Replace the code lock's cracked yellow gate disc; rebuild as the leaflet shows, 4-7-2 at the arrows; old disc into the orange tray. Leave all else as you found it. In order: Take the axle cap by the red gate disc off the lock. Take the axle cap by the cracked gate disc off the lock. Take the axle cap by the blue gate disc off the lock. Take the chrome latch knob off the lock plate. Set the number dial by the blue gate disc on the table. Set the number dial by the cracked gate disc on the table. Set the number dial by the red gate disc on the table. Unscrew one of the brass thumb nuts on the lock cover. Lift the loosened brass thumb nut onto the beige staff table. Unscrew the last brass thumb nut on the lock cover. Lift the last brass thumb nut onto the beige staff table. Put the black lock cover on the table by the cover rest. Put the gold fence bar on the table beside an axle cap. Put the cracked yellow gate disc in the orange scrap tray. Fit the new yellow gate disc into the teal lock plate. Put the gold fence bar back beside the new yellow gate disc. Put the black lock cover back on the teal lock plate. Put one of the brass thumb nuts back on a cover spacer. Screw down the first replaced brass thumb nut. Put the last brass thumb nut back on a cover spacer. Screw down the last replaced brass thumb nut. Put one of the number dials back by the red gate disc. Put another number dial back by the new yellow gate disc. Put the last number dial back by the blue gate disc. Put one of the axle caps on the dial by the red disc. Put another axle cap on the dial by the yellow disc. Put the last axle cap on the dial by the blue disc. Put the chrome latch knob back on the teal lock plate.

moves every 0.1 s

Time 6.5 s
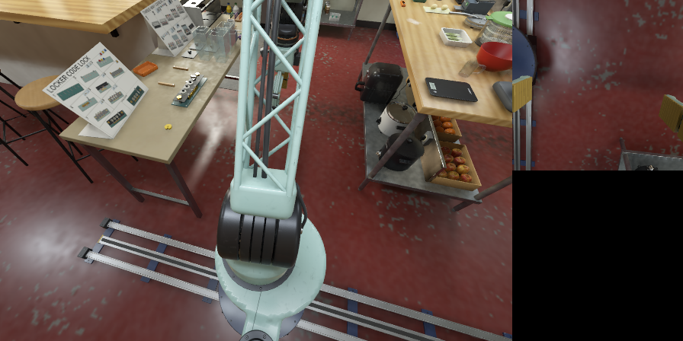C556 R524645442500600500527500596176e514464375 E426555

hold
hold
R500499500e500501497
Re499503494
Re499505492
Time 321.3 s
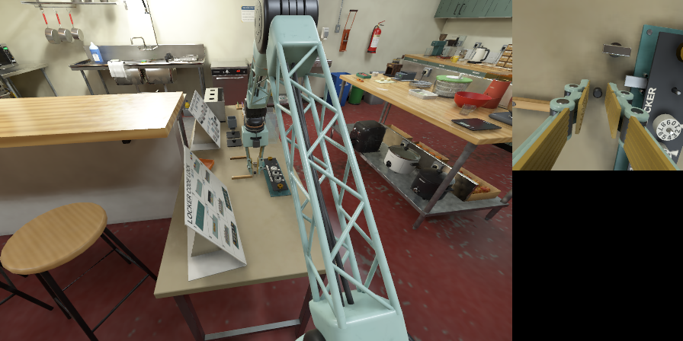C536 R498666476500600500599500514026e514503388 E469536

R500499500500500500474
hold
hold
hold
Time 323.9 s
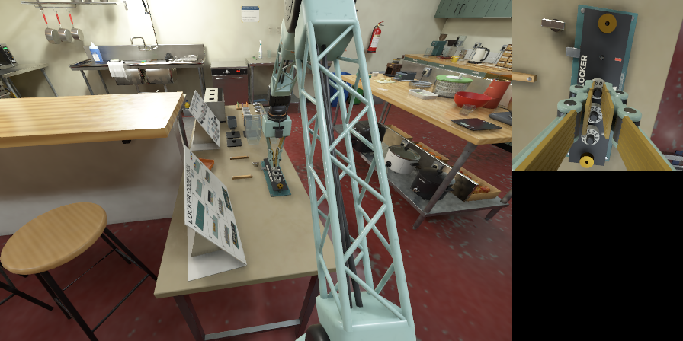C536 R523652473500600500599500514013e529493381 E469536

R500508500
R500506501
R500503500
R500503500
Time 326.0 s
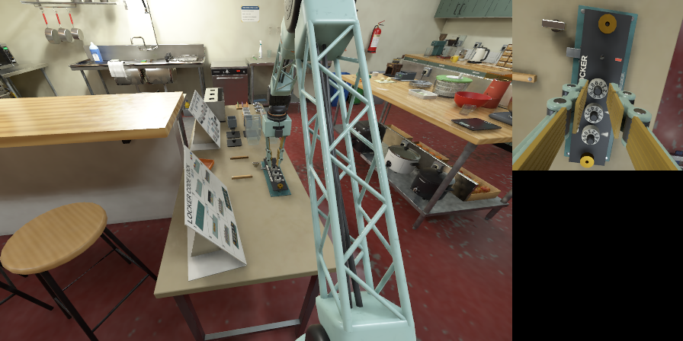C536 R522650474500600500599500514038e529493381 E469536

R471493524
R462499530
R459503532
R463511530
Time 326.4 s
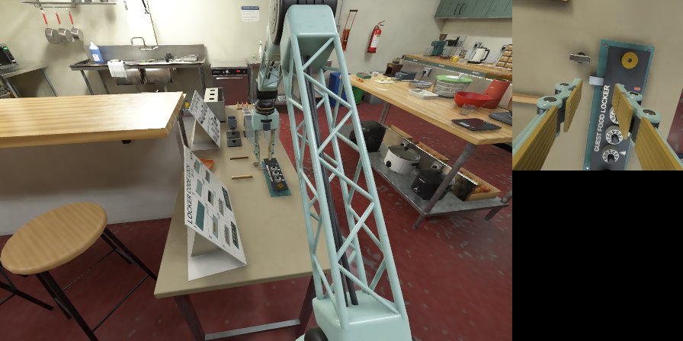C536 R508648485500600499599500514048e521501387 E469536

R470517524
R482520514
R493518506
R499511501
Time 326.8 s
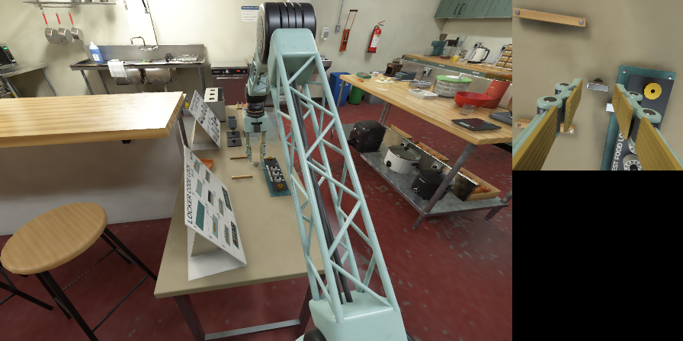C536 R499656492501600499599499514048e515510393 E469536

R500504500
hold
hold
R500509500
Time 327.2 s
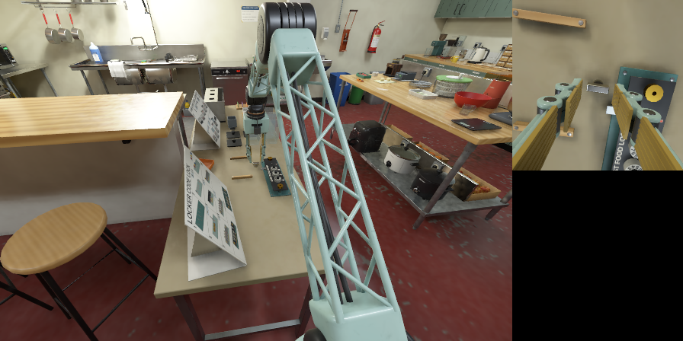C536 R499657492500600500599500514048e516510393 E469536

R500516500
R500516500
R500508500
hold
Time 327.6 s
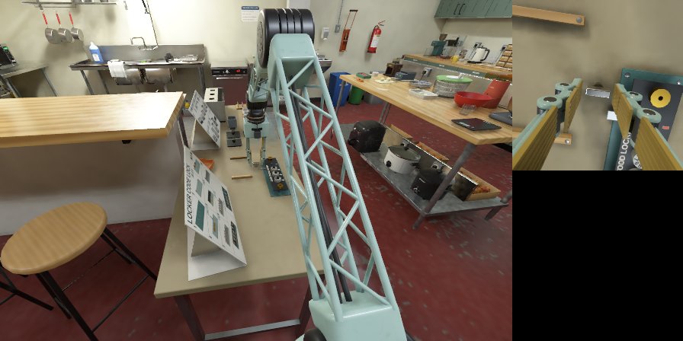C536 R499662492500600500599500514048e515512395 E469536

R500501500
R500500500
R500500500500500500460
R500500500500500500460
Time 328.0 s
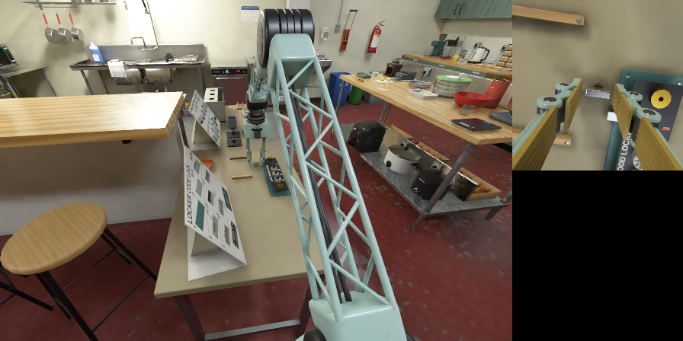C536 R499663492500600500599500514048e515512395 E469536

R500500500500500500460
R500500500500500500460
hold
hold
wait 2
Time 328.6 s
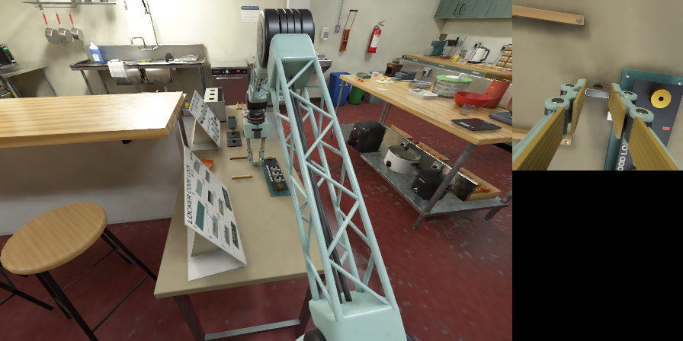C536 R499663492500600500599500514035e515512395 E469536

R501493500
R502485500
R504478499
R508478497
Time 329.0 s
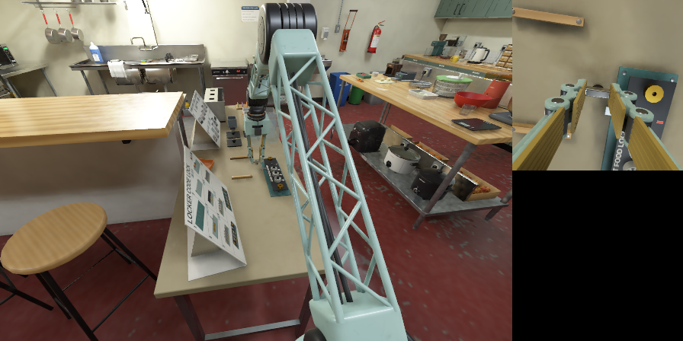C536 R500657492500600501599500514035e516509393 E469536

R518480494
R529483491
R537490489
R539497488
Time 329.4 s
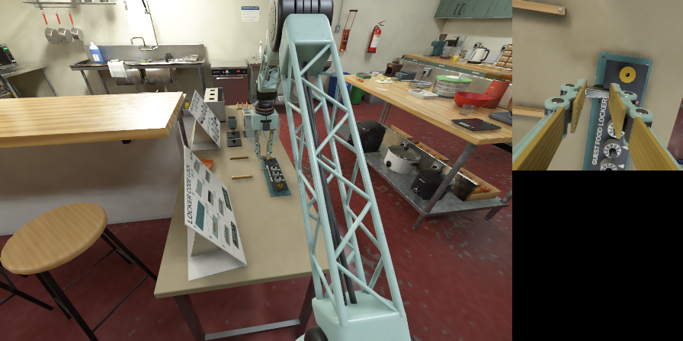C536 R512650488500600501599500514035e523502388 E469536

R530502490
R520503494
R510502497
hold
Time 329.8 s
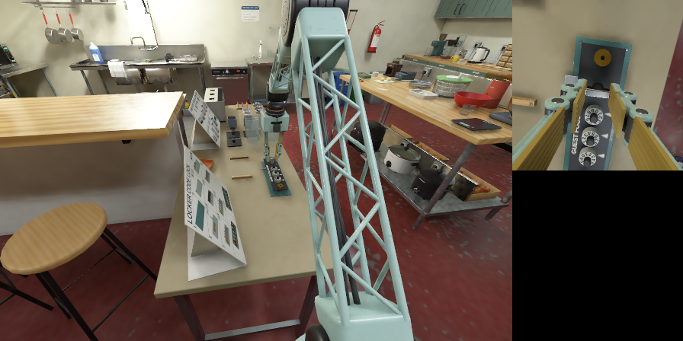C536 R522651485499600500599501514035e529500387 E469536

hold
hold
R499502501
R499504501
